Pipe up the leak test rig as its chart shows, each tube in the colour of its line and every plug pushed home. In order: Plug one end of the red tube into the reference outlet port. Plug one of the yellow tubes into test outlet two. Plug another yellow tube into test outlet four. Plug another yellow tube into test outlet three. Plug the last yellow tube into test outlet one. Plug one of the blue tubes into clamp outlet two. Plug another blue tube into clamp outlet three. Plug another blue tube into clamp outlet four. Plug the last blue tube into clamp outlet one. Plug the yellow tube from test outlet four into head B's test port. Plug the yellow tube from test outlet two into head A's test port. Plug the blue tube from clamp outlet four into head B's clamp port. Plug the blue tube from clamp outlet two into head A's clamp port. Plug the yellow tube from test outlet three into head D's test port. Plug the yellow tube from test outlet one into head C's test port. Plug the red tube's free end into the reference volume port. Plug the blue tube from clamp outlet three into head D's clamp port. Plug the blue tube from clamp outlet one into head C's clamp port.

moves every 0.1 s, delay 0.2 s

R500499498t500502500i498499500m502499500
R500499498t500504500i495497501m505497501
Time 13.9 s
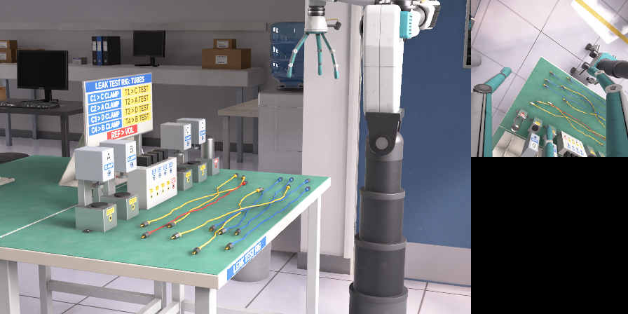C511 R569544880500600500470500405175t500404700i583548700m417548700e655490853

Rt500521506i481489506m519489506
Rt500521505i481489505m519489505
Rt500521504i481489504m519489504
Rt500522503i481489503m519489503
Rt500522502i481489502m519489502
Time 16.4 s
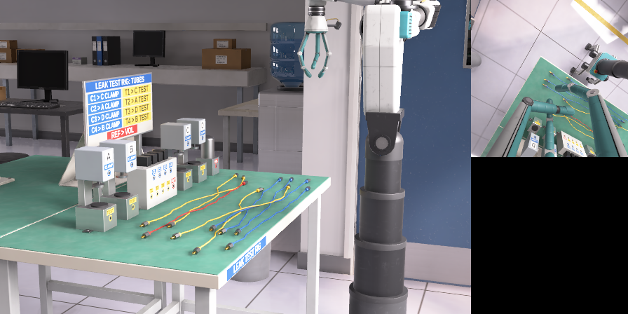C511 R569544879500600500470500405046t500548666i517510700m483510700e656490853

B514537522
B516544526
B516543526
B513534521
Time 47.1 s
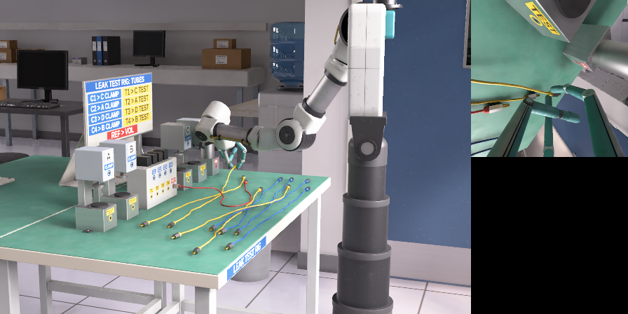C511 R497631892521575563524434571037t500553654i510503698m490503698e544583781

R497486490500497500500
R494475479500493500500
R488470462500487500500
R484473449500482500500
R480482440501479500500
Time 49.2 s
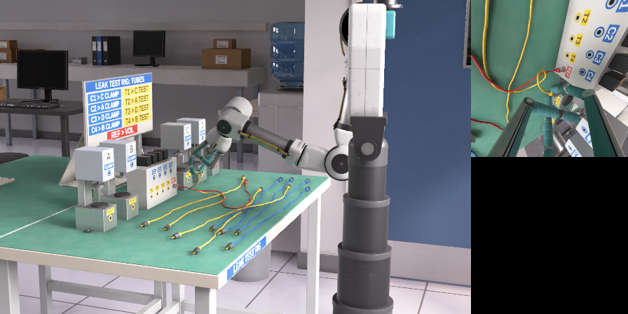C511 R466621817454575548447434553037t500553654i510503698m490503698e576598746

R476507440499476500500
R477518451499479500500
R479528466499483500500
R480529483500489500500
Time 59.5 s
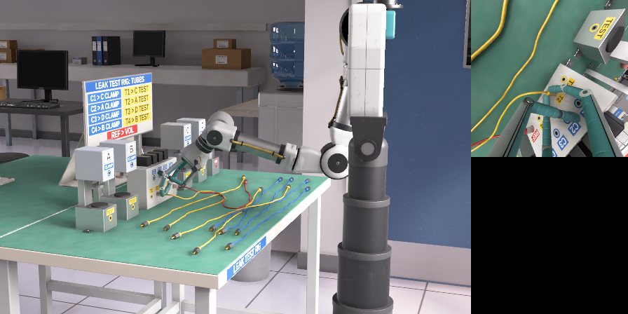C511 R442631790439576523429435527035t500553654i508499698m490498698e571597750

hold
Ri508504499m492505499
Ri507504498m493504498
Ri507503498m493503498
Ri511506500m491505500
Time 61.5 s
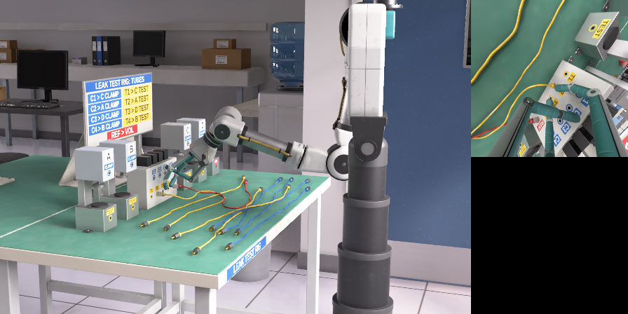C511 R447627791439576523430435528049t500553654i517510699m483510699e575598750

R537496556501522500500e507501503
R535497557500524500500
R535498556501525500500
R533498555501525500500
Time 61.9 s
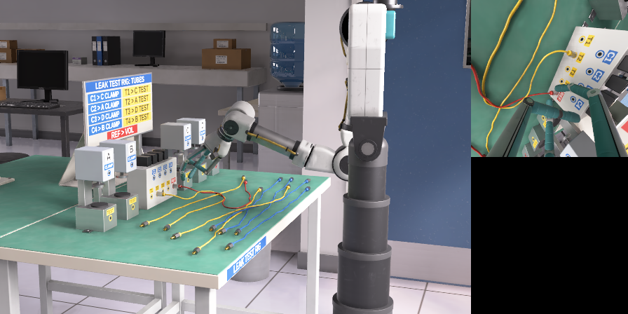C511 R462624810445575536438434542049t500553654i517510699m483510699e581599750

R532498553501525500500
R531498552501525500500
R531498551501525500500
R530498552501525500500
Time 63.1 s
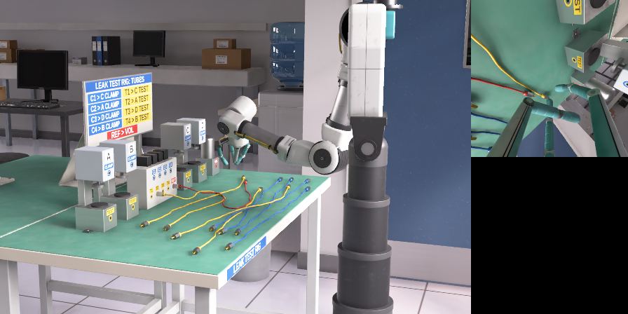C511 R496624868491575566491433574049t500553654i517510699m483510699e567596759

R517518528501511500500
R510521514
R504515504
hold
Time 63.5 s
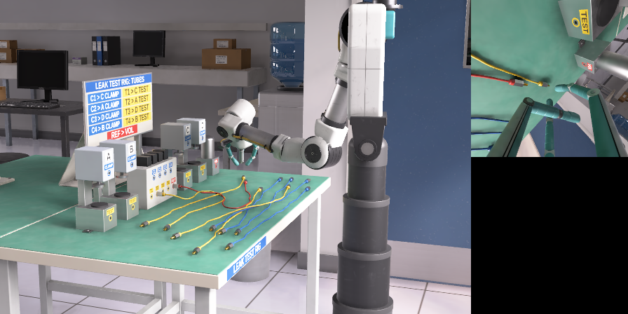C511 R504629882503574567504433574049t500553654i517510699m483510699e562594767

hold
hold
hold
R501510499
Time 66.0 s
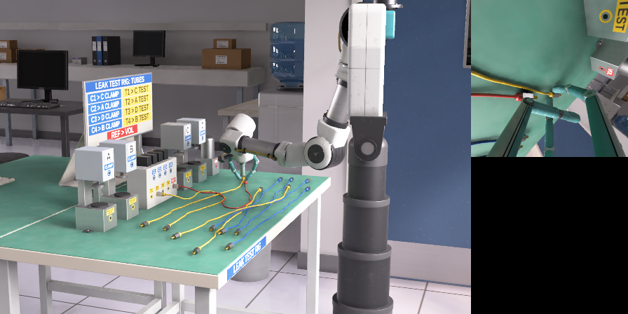C511 R505640882504575567504433574041t500553654i512506699m488506699e565594768

Ri489496496m510497497
Rm510498497
hold
Ri491498497
hold
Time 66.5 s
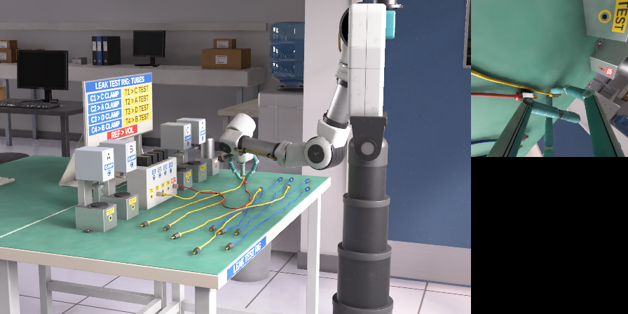C511 R505640882504574567504433574037t500553654i509504698m490504698e564594768

hold
R501499499
R501497499
R501495499
R501492499
R500487499
R500482499
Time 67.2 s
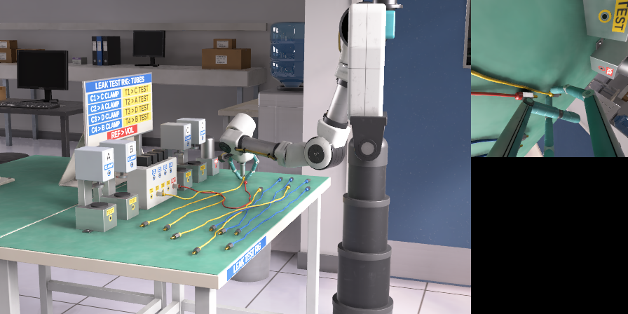C511 R505640882504575566504433575037t500553654i510503698m490504698e565594768

R500478499
R501476499
R501481499
hold
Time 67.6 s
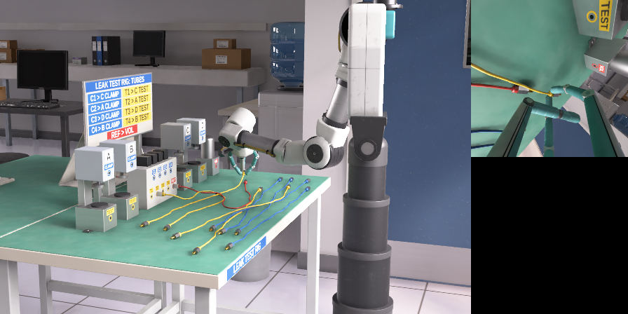C511 R505634882504575566504433574037t500553654i510503698m490504698e564594768

hold
hold
hold
R497486491500497500500
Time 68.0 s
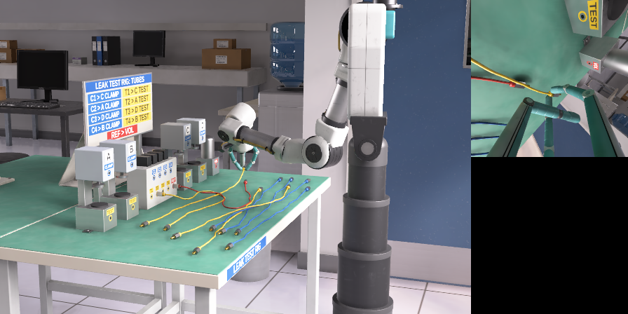C511 R505631882504575566504433575037t500553654i510503698m490504698e563594768

R492475482500493500500
R484470467500487500500
R478473455500482500500
R474482447500478499500e517508478
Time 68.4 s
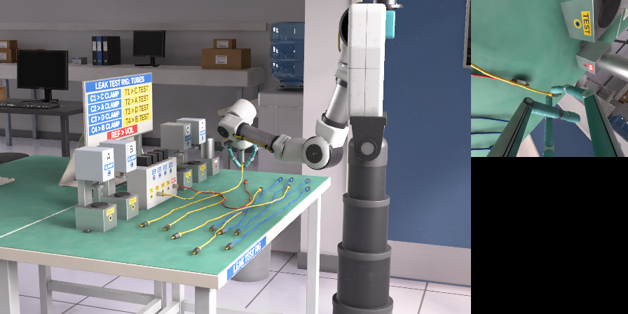C511 R504627879501575566501434575037t500553654i510503698m490504698e563594767

R473489445500477499500e521507479
R473495447500476500500
R474497449500476500500
R475499450500476500500
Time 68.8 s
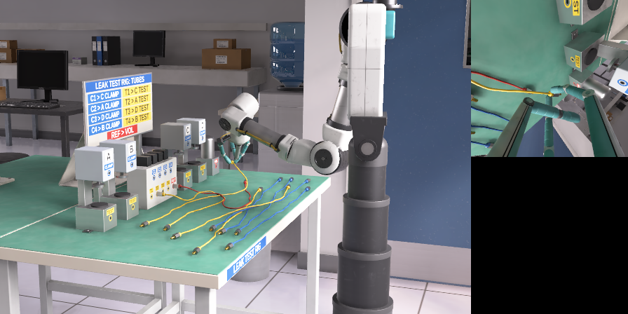C511 R494621863485575565483434573037t500553654i510503698m490504698e568596760

R475499450500476500500
R475499451499475500500
R475499452499475500500
R475499453499475500500
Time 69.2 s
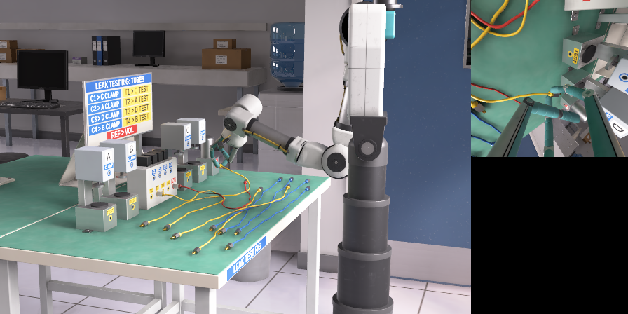C511 R484621846469575559463433565037t500553654i510503698m490504698e575598754

R475499452499476500500e517502504
R473498451500476500500
R472500449500475500500
R471503446499475500500
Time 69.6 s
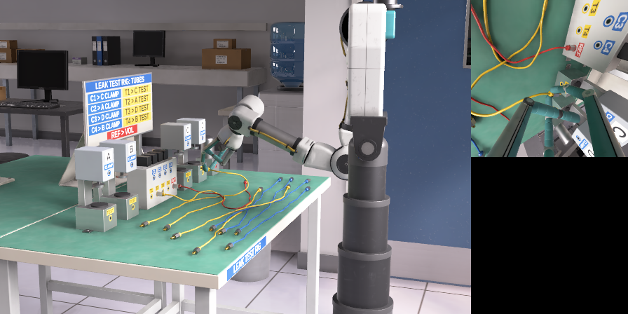C511 R475621830454575547447434553037t500553654i510503698m490504698e581599752

R470508447499476500500
R472519457499479500500
R475528471500483500500
R478529486500489501500
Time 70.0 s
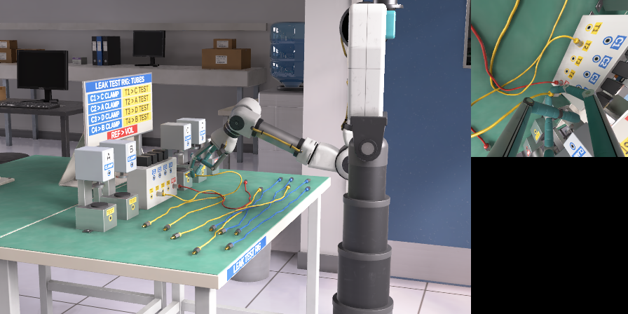C511 R464623812443576533434434537037t500553654i510503698m490504698e584599754

R481523496
R487513500
hold
hold
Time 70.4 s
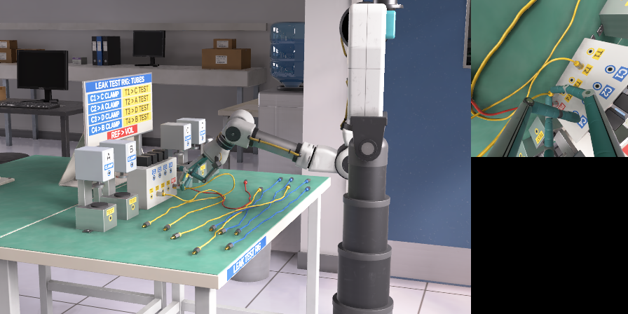C511 R456632807439575526430434528037t500553654i510503698m490504698e583599756

hold
hold
hold
hold
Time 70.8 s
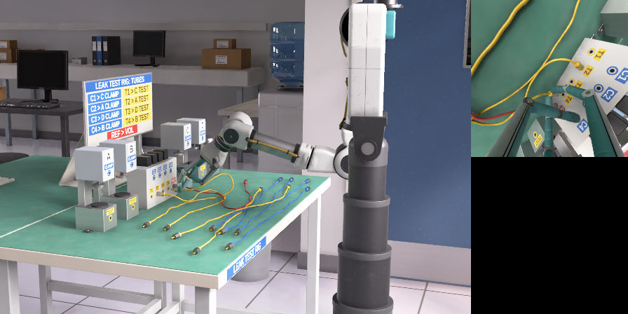C511 R455633807439575525430434528037t500553654i510503698m490504698e582599757

hold
R497497501
R494497503
R492497503
R494498502
R495497501500500500500
R496497501
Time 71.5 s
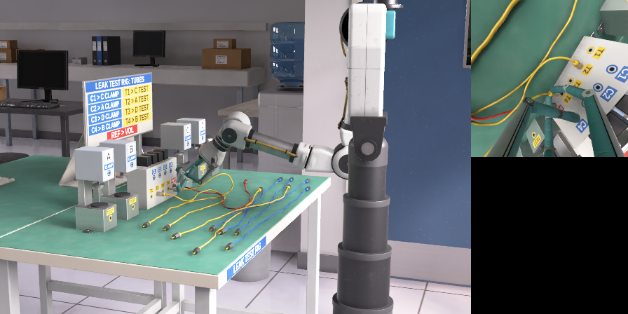C511 R454633808439575525430434528037t500553654i510503698m490504698e581598757

R496497501
R495498501
R495498501
R495498501
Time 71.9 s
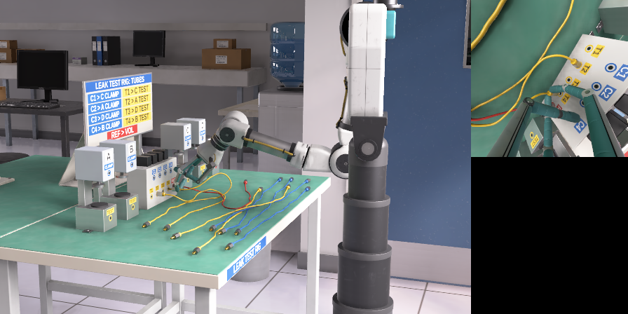C511 R452632808439575525430434528036t500553654i510500697m490502698e579598758

R495498501
hold
hold
hold
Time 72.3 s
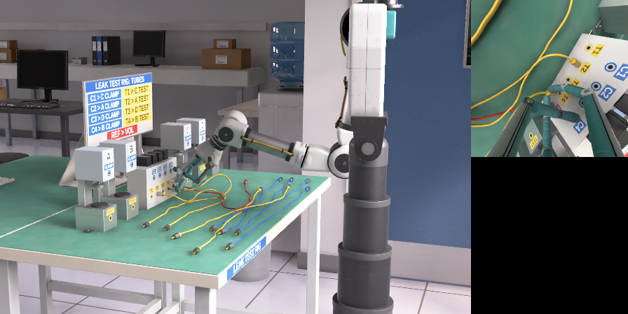C511 R452632808440576525430435528036t500553654i510497696m490499697e578598758

R500498499
R504499498i493504499m508503499
R508499496
R511499495i493502498
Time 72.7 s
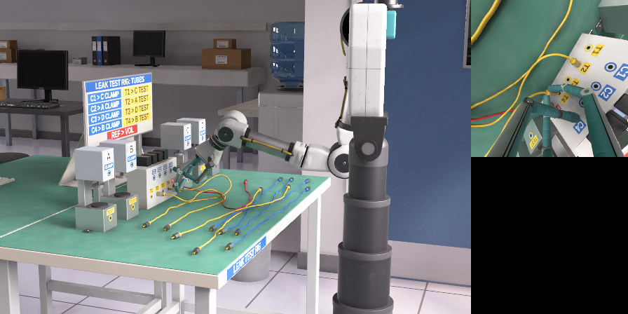C511 R452632808440576525430435528036t500553654i509497696m490499697e578598758

Ri492499498m508499497
R506499497
hold
hold
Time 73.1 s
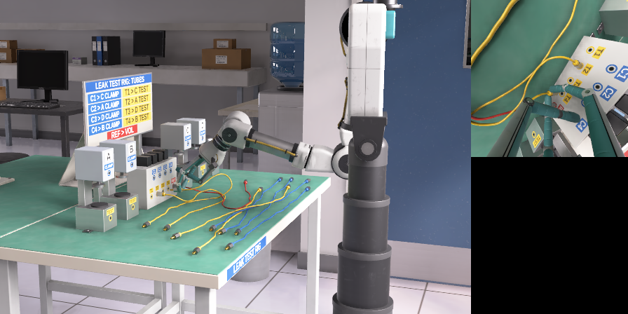C511 R454632807439575525430434528036t500553654i510500697m490502698e581599757

hold
hold
hold
R501499498
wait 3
R499497500i492500498m508499497
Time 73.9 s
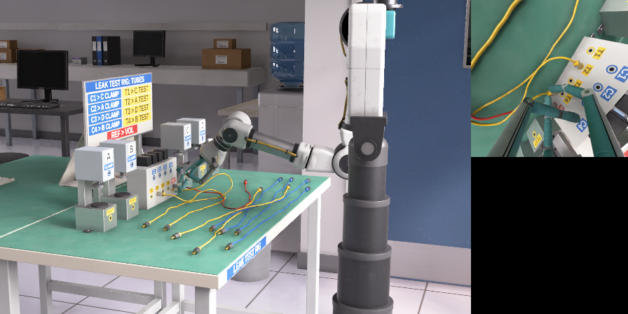C511 R455632807439575525430434528036t500553654i510500697m490502698e581599757

R498496502i492501498m508500498
R497495502m508501498
R497497502i493502498
hold
R498498500i493502499
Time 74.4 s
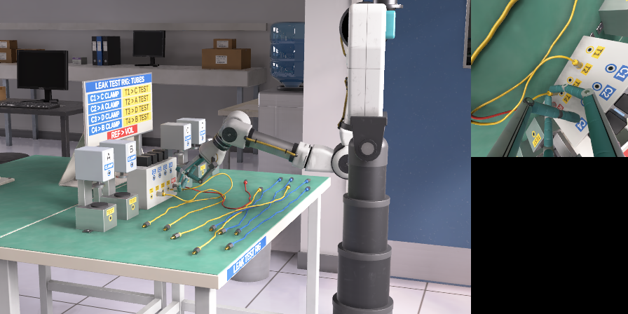C511 R454632808439575525430434528036t500553654i510500698m490503698e581598758

R497498500
R496498500
R496498501
R497498501
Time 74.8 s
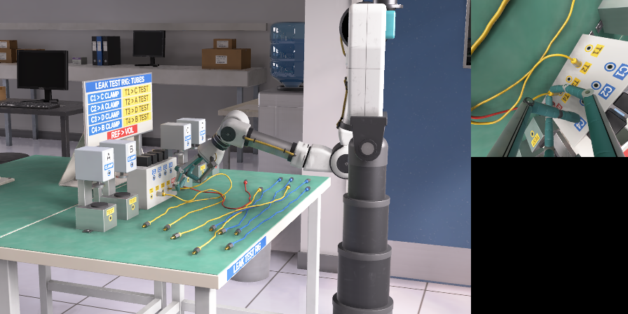C511 R453632808439575525430434528037t500553654i510502698m490505698e580598758

R496498501
R496498501
R495498501
R495498501
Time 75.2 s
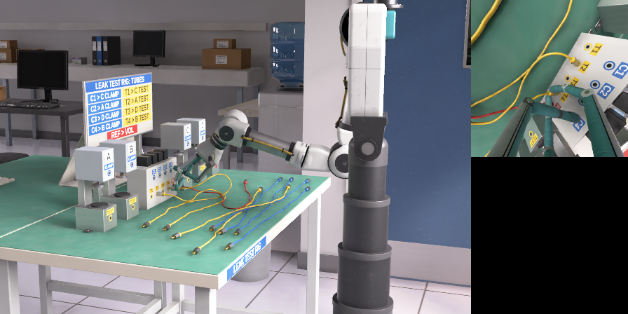C511 R452631809439575525430434528036t500553654i510500698m490504698e578598759

hold
hold
hold
R497498498500499500500
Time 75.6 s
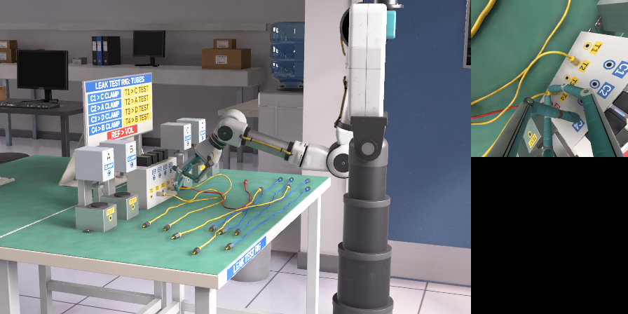C511 R451631809440576525430434528036t500553654i509498697m489501698e577598759

R496498497500498501500
R496499497499498501500
R497499496499497501500
Ri493503499
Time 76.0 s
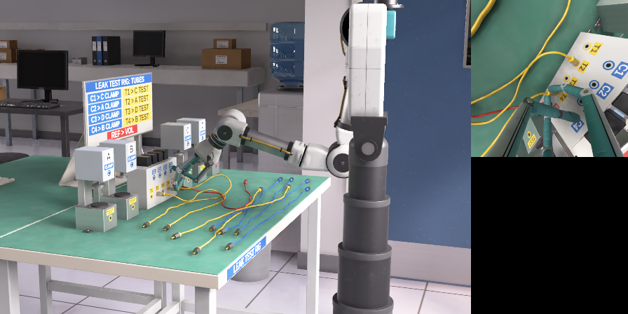C511 R451631809439576525430435528036t500553654i509498697m489501697e577598759

hold
Ri492501498
Ri492500498m508503499
hold
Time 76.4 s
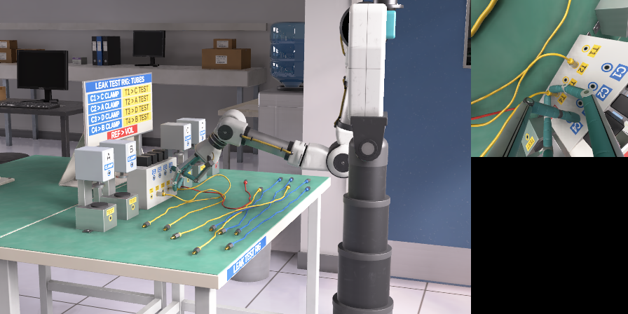C511 R450631808439576523429434527036t500553654i510500698m489501697e578598760

Rm507504499
Ri484500496m516500497
Ri479502494m518503497
Ri478503493m519505497
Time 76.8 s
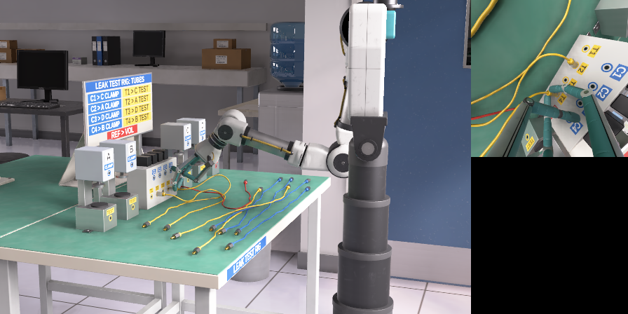C511 R450631808439576523429434527036t500553654i509500698m489501698e578598760

Ri477502492m521504495
Ri477502492m523503493
Ri477502492
hold
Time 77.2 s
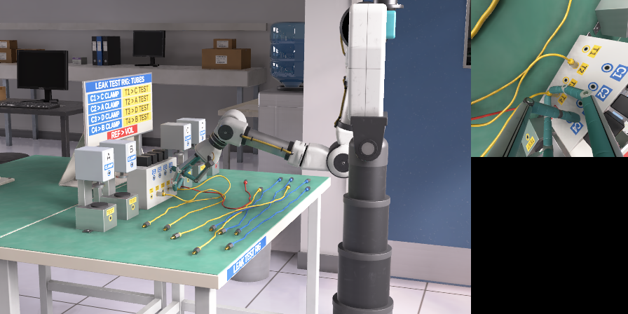C511 R451632808439576523429435527036t500553654i508501699m489502699e578598760

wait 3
R495498500
R492497501
R490497501
R489496502
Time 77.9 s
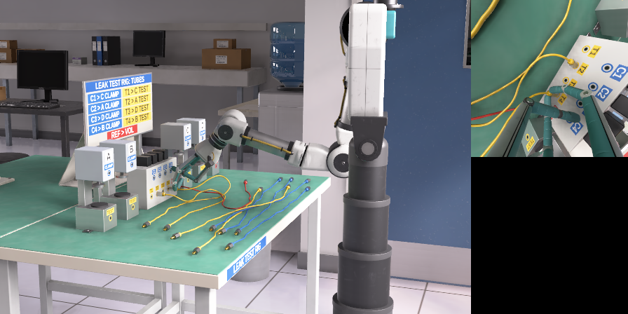C511 R451632808439576523429435527035t500553654i508501699m489502699e578598760

R489497502
R489497503
R490497502
hold
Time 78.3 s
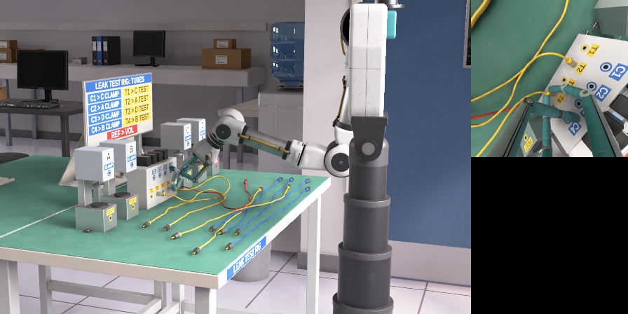C511 R449631809439576523429435527035t500553654i508498697m489498698e576598761

Ri487504498m519504497
Ri482505496m520504496
Ri479504495
Ri478503493m522503494
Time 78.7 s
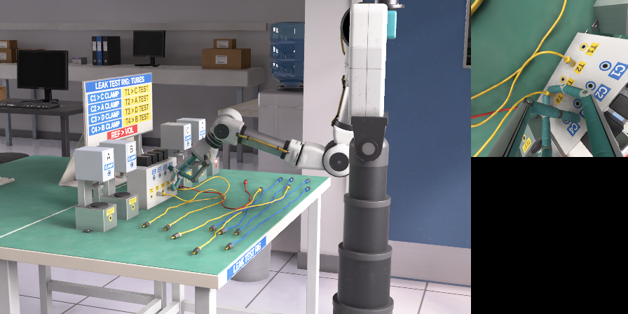C511 R448631809439576523429435527036t500553654i508497697m489497698e574597761

R497499499i477502492m523503493
R500500498m523502493
R503501497
R506501496
R506501496
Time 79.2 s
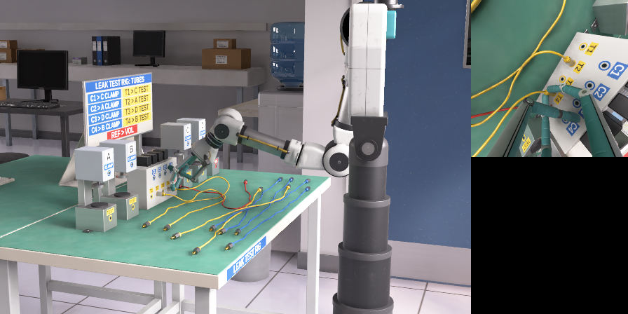C511 R448631809439576523429435527036t500553654i508496697m489496698e575597761

hold
hold
hold
hold
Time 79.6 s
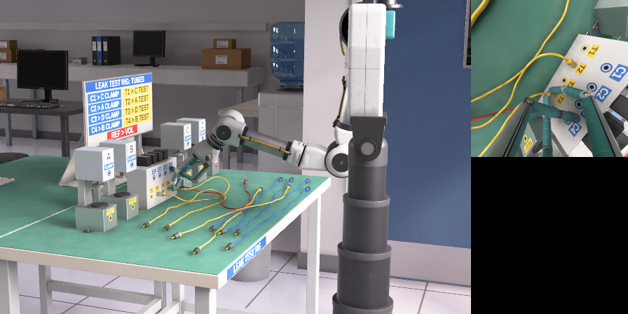C511 R449632808438575523429434527034t500553654i507501698m489499699e577598760

Ri508504499m491505500
Ri507504498m492504499
Ri507504498m493503498
Ri511506501m494505500
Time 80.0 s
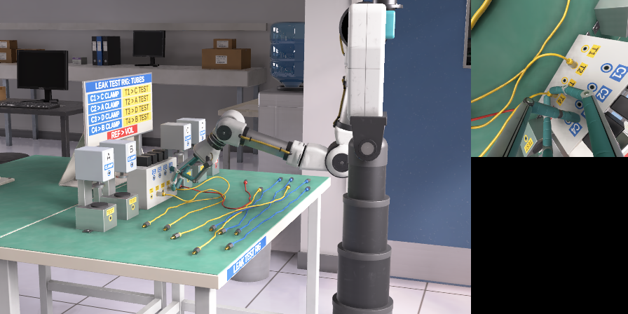C511 R449632808438575523429434527038t500553654i509503697m486502699e577598760

Ri506505502m499505501
Ri503503503m501505502
Ri498501502m503502501
Rm502501501
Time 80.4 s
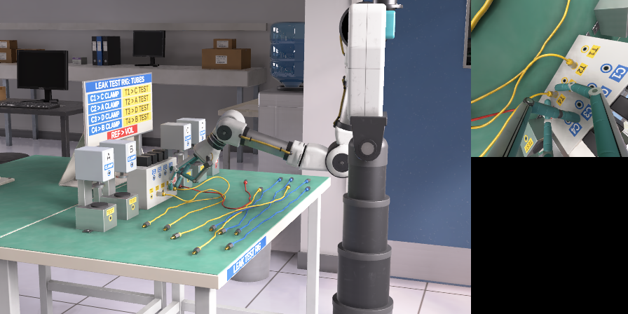C511 R449632808438575523429434527051t500553654i519509698m480508699e577598760

hold
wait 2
R509490493
R517481484500499500500
R521477466500494500500
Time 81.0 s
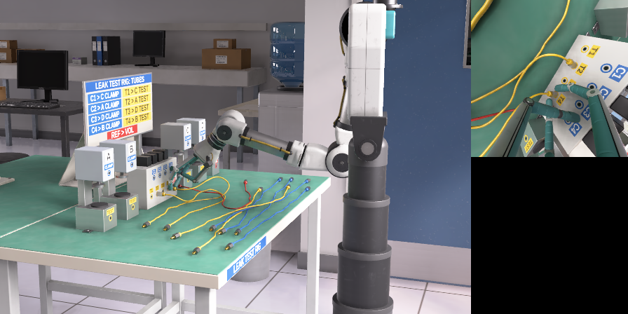C511 R449632808438575523429434527049t500553654i517510700m482509700e577598760

R520479451501488500500
R514486440501481500500
R509492437500477500500
R505496439500475500500
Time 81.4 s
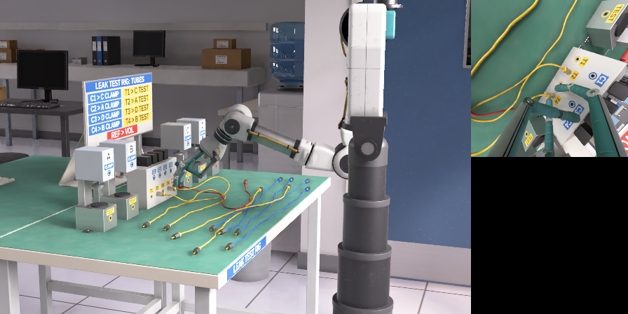C511 R455626799437575519428434523049t500553654i517510700m482509700e583599757

R503498441500474500500
R503499444500474500500
R503499446499474500500
R503499448499474500500
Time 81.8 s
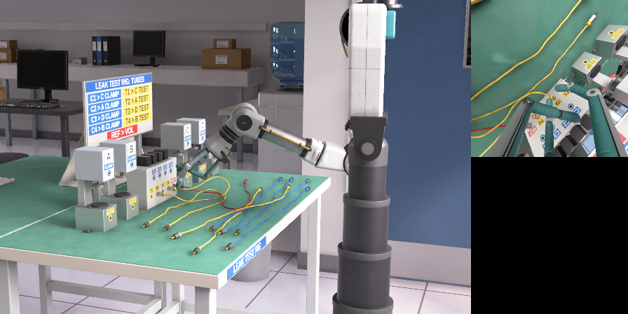C511 R457624778434575503425434502049t500553654i517510700m482509700e589599759

R502499449499474500500
R501498449500474500500
R501498449500474500500
R501499448499474501500
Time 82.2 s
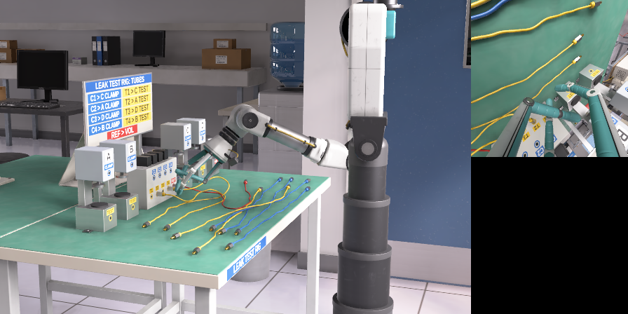C511 R458624760436575484427434481049t500553654i517510700m482509700e590598765

R501499448499474501500e483497516
R501499446499474500500e479497512
R500498444500474500500e474496509
R500499441500474500500e471496506
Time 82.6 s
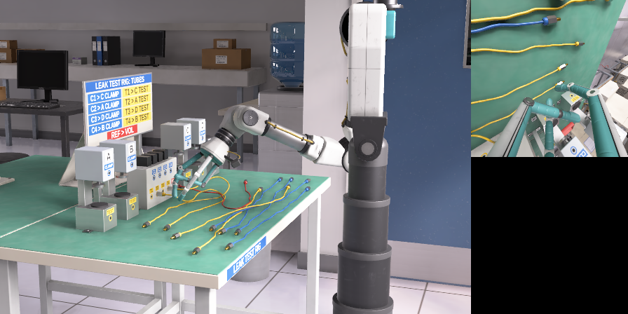C511 R458624742443575466436434461049t500553654i517510700m482509700e586597771

R500501439499474500500e469496502
R501506442499476500500e471497498
R501512448499479500500e475497495
R501519464500485500500
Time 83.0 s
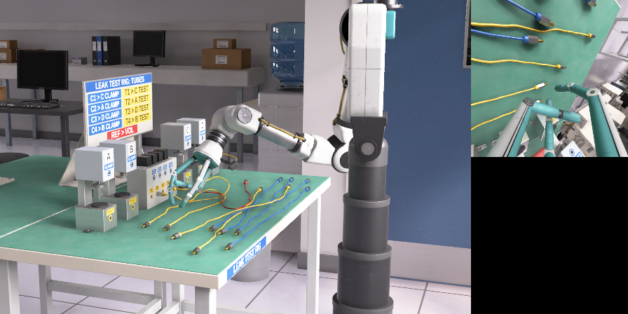C511 R459624722456575451450434444049t500553654i517510700m482509700e577596773

R501522479
R501517491
hold
hold
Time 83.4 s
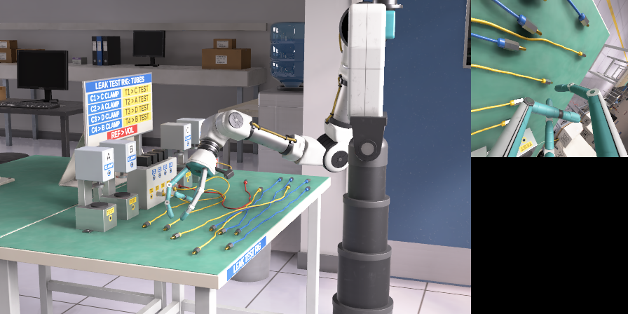C511 R460630708466575443462434436049t500553654i517510700m482509700e571595771

hold
hold
R501510499500499500500
R501520499
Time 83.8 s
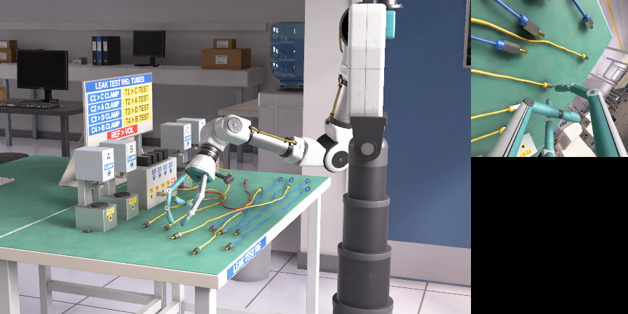C511 R460632708467575443462434435049t500553654i517510700m482509700e571595771

R501524499
R501521499499499501500
R501513499
hold
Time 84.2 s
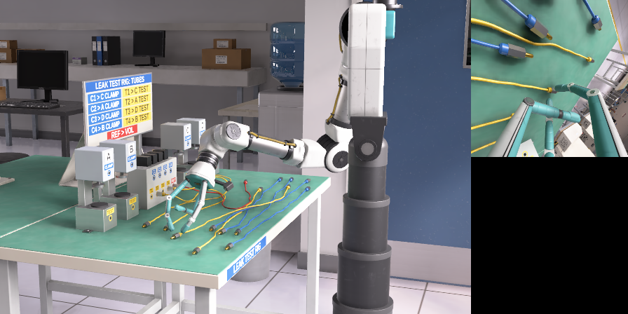C511 R460638707467575442463433435049t500553654i517510700m482509700e572595771

hold
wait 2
Ri491495498m509495498
hold
Ri491495498m510495497
